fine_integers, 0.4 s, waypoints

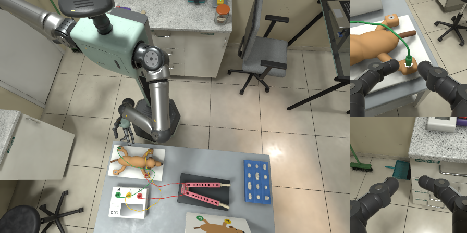R -227 -554 254, -75 -39 -53, -47 88 1, 23, tips 0 -21 145, 23 103 129, 0 19 147, -23 102 129. L 422 62 144, 84 -4 -54, -8 -99 -6, 21, tips 0 20 144, 23 -93 137, 0 -19 146, -23 -93 136. Base. Camera 504 537 1263, -29 -16 -94, -37 93 -4
-22730,-55378,25397,5210,-20744,2753,2269,0,-2095,14498,2303,10253,12913,0,1943,14676,-2303,10246,12936,42151,6232,14368,-27364,1606,-15027,2084,0,1979,14397,2303,-9298,13703,0,-1876,14618,-2303,-9331,13621,0,0,0

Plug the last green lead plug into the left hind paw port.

-22675,-55444,25378,5211,-20743,2757,2288,0,-2078,14501,2303,10307,12890,0,1933,14681,-2303,10216,12901,41878,6295,22673,-27316,1620,-15157,2235,0,2022,14429,2303,-10170,13014,0,-1948,14612,-2303,-10171,12964,-8,4,5
